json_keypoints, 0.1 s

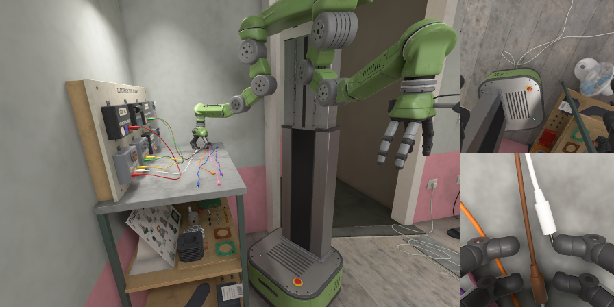R 230 -563 852, 16 6 -98, 50 -87 3, 26, tips 18 -21 131, 18 21 131, -18 21 131, -18 -21 130. L 240 478 1019, 0 -1 -100, 99 -14 0, 126, tips 18 74 147, 18 -74 147, -18 -74 147, -18 74 147. Base. Camera 876 598 1199, -58 -76 -28, -78 62 -7
{"right": {"points": [210.1, -569.8, 970.3, 218.4, -543.1, 851.4, 241.0, -582.7, 852.9], "thumb": [18.1, -20.9, 130.5], "index": [18.4, 20.7, 130.7], "middle": [-18.4, 20.8, 131.0], "ring": [-18.4, -20.6, 130.4]}, "left": {"points": [239.7, 478.7, 1139.5, 311.9, 467.7, 1019.5, 167.3, 488.5, 1019.5], "thumb": [18.4, 74.0, 146.6], "index": [18.4, -74.0, 146.5], "middle": [-18.4, -74.1, 146.5], "ring": [-18.4, 74.1, 146.5]}, "base": [0.0, 0.0, 0.000]}

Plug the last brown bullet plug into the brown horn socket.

{"right": {"points": [210.2, -569.4, 969.6, 218.6, -542.8, 850.6, 241.1, -582.3, 852.1], "thumb": [18.1, -21.5, 131.0], "index": [18.4, 21.0, 130.6], "middle": [-18.4, 20.7, 131.1], "ring": [-18.4, -20.7, 130.8]}, "left": {"points": [239.8, 478.6, 1139.6, 312.0, 467.4, 1019.7, 167.4, 488.2, 1019.6]}}
